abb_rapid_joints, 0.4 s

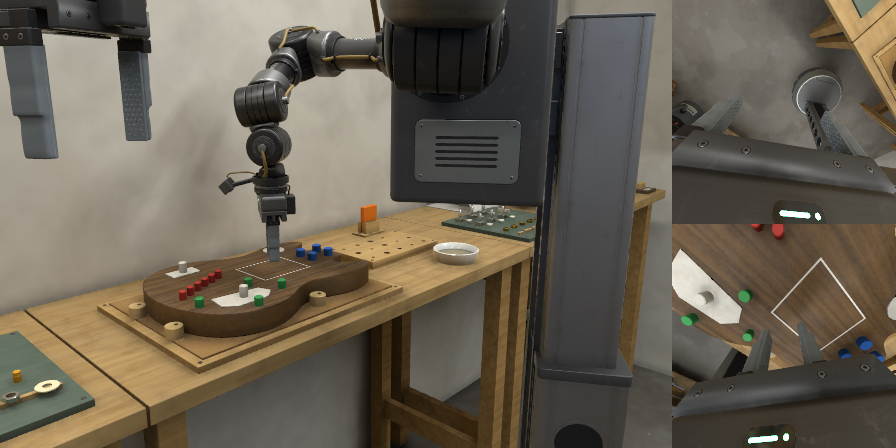R joints 95 26 -117 122 -66 -9 -21, 414 -184 112, 0 1 -100, 41 -91 -1, 36. L joints 3 132 5 131 -65 36 140, 322 460 403, 0 0 -100, 0 -100 0, 110. Torso joints 834. Base. Camera 33 863 443, 23 -94 -24, -97 -23 -1
T_ROB_R: MoveAbsJ [94.6,25.6,-116.8,121.9,-66.1,-9.2,-21.1], vmax, fine, tool0;
T_ROB_R: g_MoveTo 36.3;
T_ROB_L: MoveAbsJ [2.9,132.2,5.3,130.7,-64.5,35.9,140.1], vmax, fine, tool0;
T_ROB_L: g_MoveTo 110.0;
Set_torso [834.4];
Set_base [0.0,0.0,0.0];

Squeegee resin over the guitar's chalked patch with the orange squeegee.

T_ROB_R: MoveAbsJ [95.9,44.0,-120.5,126.2,-65.5,-11.7,-10.2], vmax, fine, tool0;
T_ROB_L: MoveAbsJ [2.7,132.0,5.3,131.0,-64.4,35.5,140.3], vmax, fine, tool0;
Set_torso [836.6];
